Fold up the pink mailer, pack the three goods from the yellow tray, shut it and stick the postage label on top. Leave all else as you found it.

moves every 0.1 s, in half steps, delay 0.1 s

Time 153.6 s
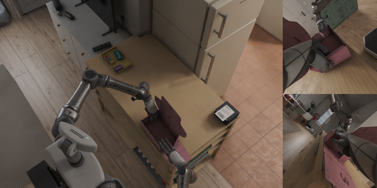C557 R539930417484581557448444564040t531605601i529658600m505665610r481657605e534889293 L510917479500600500445500583004t517459634i525438635m506438634r489453560e414844508

Ri503486515 L498504499t503477490i498512495
Ri503485516 L498508499t503477490
L498512499t503477490
Ri503484516 L497518501t503477490
L497524501t503477490
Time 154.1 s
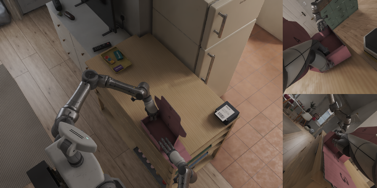C557 R539929417484580557448444564039t531605601i529657603m505665610r481657605e534889293 L510918479501600500445500583004t517459634i525439635m507439634r489453559e414845508

L497528501t502476490i498510496
Ri503485514 L497530503t502476490
Ri504486514 L497532503t503476490
Lt502476490
L495532502497500503500t503476490
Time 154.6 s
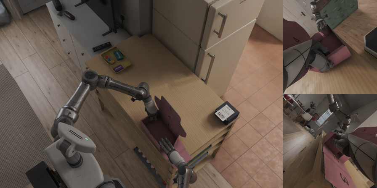C557 R539929417484580557448444564038t531605601i528655605m505665610r481657605e534890294 L510918479501600501445500584004t517459634i525439634m507439633r489453559e415846507

Lt503476490
Lt503476490
R501514503i505485515 L495528502t501485495i499506498m500505498r500500501
R501502503 L495522502t500497500i500501500m500501500
R503490499496500494500 L496514501t500501500i500499500m500499500
R504476493494504498500i503486512 L496500501e502494501
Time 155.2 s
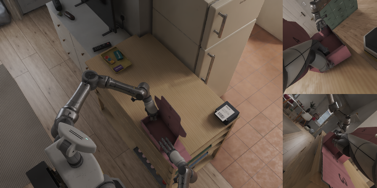C557 R539928417484580557448444564037t531605601i530652608m505665610r481657605e534889294 L510918479501600501445500584006t517461634i525439635m507439634r489453559e414846507

R508466490493510502500t500499501i502488510 L495482502t500500499i500499500m500499500r500500501e501484503
R510462482493516508500e514462471 L496460501i500499500m500499500e499476504
R510462476493522515500i498505496e510458465 L497440497500494500500t500503500i500496500m500496500
R510466470490532522500i496512490 L497432497500488500500t499507500i500493500m500493501r500502504
R513474468488540528500i496512489 L495440496500482500500i500494500m500493501r500501505
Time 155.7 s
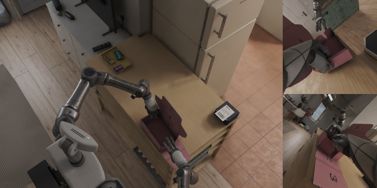C557 R542919413484583554464445575033t530604601i532642617m505665610r481657605e537880286 L510909480500600501443500582012t516463634i525435635m507435634r489453560e413840509

R513480468485544531500 L493456496500474500500t499504500m500496501r500501506
R510484472485544533500i500505494e494470462 L491472490497466501500m500499500r500501506
R503486480486544535500e458544469 L484480484500452500500m500501500r500501505
R498490487485548537500e430598483 L479482476500438500500r500502505
R499496491485554537500i500501499e416620503 L474484464500432500500
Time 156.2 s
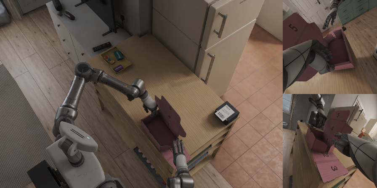C557 R544915406479585549515453587039t530604602i529654605m505665610r481657605e535873274 L507899477499600501418499557022t515469634i525430635m507430635r489455569e405831511

R497500497483556538500e418618525 L476488460500430500500
R495504502481560542500 L483498456499430497500e490558499
R494504504479562544500 L492504455499430497500
R492506504479562544500 L498510442500430500500
R492504504481558542500 L504512434500430500500
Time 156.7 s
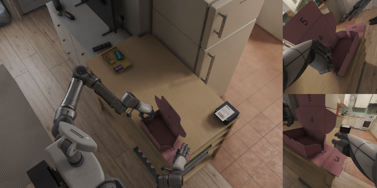C557 R543914405472583548572485568039t530604602i529655605m505665610r481657605e515901281 L503898465500600500400500495022t515469634i525430635m507431635r489457571e400839511

R492504504484548535500 L507514437503436499500
R492502504487536527500 L507518448502448501500
R493502502490522518500 L503524465502468501500
R496500501493510508500 L501526484502486501500
L498528495e506516494
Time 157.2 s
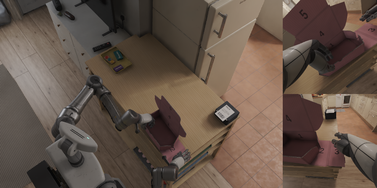C557 R541915406467580550591513539039t530604602i529655605m505665610r481657605e509911295 L505902452501600500412501452022t515469634i525430635m507431635r489457571e418854504

L498532499e499514497
L497530501
R498500499500500500500 L498530499
L498528499
L498524499
